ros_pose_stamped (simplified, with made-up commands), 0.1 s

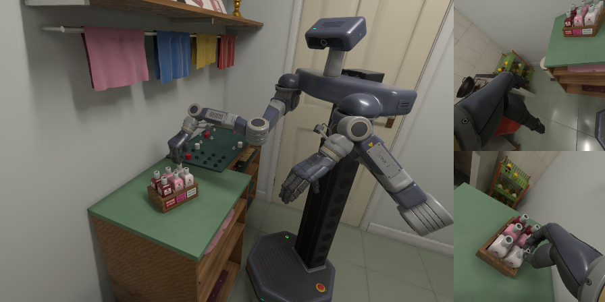R 615 -158 164, 7 1 -100, 82 57 6, 3, tips 15 37 124, 24 55 125, 6 56 125, -10 43 56, -22 42 51. L 293 295 264, 0 0 -100, -100 0 0, 96, tips 15 12 123, 21 -106 124, 4 -106 125, -13 -107 122, -28 -104 102. Base. Camera 677 765 678, -26 -85 -45, -96 28 4
right_pose: {position: {x: 0.6154, y: -0.1577, z: 0.1637}, orientation: {x: 0.462, y: 0.886, z: 0.020, w: 0.027}}
right_gripper: {position: 0.0034}
right_thumb: {thumb_x: 0.0147, thumb_y: 0.0375, thumb_z: 0.1242}
right_index: {index_x: 0.0236, index_y: 0.0553, index_z: 0.1253}
right_middle: {middle_x: 0.0058, middle_y: 0.0564, middle_z: 0.1246}
right_ring: {ring_x: -0.0099, ring_y: 0.0429, ring_z: 0.0556}
right_little: {little_x: -0.0219, little_y: 0.0417, little_z: 0.0510}
left_pose: {position: {x: 0.2927, y: 0.2946, z: 0.2642}, orientation: {x: 0.707, y: -0.707, z: 0.000, w: 0.000}}
left_gripper: {position: 0.0960}
left_thumb: {thumb_x: 0.0151, thumb_y: 0.0120, thumb_z: 0.1231}
left_index: {index_x: 0.0211, index_y: -0.1057, index_z: 0.1242}
left_middle: {middle_x: 0.0040, middle_y: -0.1062, middle_z: 0.1253}
left_ring: {ring_x: -0.0125, ring_y: -0.1069, ring_z: 0.1215}
left_little: {little_x: -0.0281, little_y: -0.1044, little_z: 0.1022}
base: {forward: 0.0000, left: 0.0000, turn_left: 0.000}

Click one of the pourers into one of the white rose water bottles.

right_pose: {position: {x: 0.6155, y: -0.1582, z: 0.1622}, orientation: {x: 0.463, y: 0.886, z: 0.018, w: 0.026}}
right_gripper: {position: 0.0000}
right_thumb: {thumb_x: 0.0152, thumb_y: 0.0440, thumb_z: 0.1217}
right_index: {index_x: 0.0231, index_y: 0.0513, index_z: 0.1238}
right_middle: {middle_x: 0.0058, middle_y: 0.0529, middle_z: 0.1231}
right_ring: {ring_x: -0.0101, ring_y: 0.0429, ring_z: 0.0555}
right_little: {little_x: -0.0215, little_y: 0.0417, little_z: 0.0510}
left_pose: {position: {x: 0.2931, y: 0.2944, z: 0.2639}, orientation: {x: 0.707, y: -0.707, z: 0.000, w: 0.000}}
base: {forward: -0.0001, left: 0.0000, turn_left: 0.000}
